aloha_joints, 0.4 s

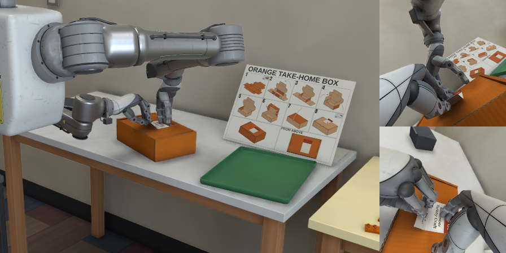R joints 81 43 -90 102 71 -50 33, 640 -42 863, -15 -17 -97, 62 75 -23, 57, tips 12 13 134, 23 86 135, 6 87 135, -12 89 131. L joints 42 37 -82 111 -40 -65 98, 599 2 866, 66 -22 -71, -68 23 -70, 0, tips 17 -41 134, 25 -54 136, 6 -54 134, -11 -53 131. Torso joints 695. Base. Camera -714 -1077 1394, 78 54 -31, 57 -82 4
[0.730, 0.653, -1.423, 1.938, -0.692, -1.134, 1.714, 0.00, 0.017, -0.041, 0.134, 0.025, -0.054, 0.136, 0.006, -0.054, 0.134, -0.011, -0.053, 0.131, 1.408, 0.748, -1.578, 1.789, 1.244, -0.869, 0.574, 0.55, 0.012, 0.013, 0.134, 0.023, 0.086, 0.135, 0.006, 0.087, 0.135, -0.012, 0.089, 0.131, 0.695, 0.000, 0.000, 0.000]

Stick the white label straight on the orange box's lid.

[0.732, 0.652, -1.422, 1.932, -0.689, -1.131, 1.716, 0.00, 0.014, -0.052, 0.131, 0.024, -0.049, 0.134, 0.006, -0.052, 0.132, -0.011, -0.051, 0.130, 1.398, 0.743, -1.588, 1.822, 1.225, -0.884, 0.602, 0.59, 0.012, 0.013, 0.134, 0.026, 0.091, 0.136, 0.006, 0.090, 0.136, -0.012, 0.089, 0.132, 0.694, 0.000, 0.000, 0.000]
